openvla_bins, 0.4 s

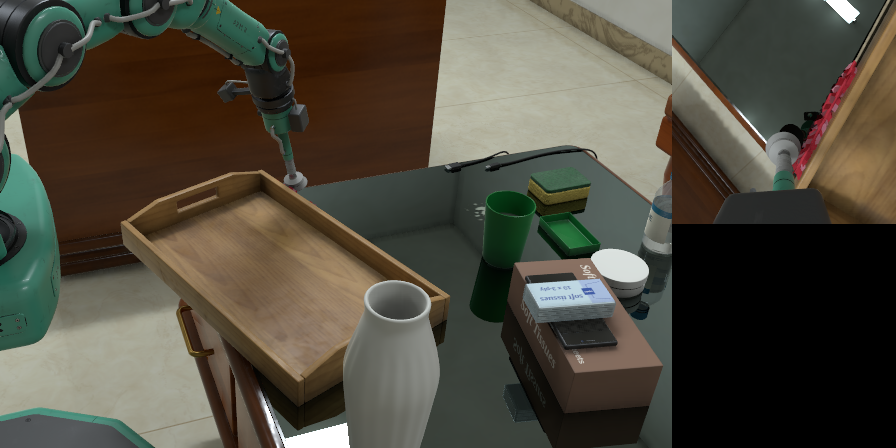R -74 -71 1456, 15 73 67, -32 67 -67, 40. Camera 775, 3 -83 -55

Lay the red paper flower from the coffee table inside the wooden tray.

130 139 138 128 128 128 255
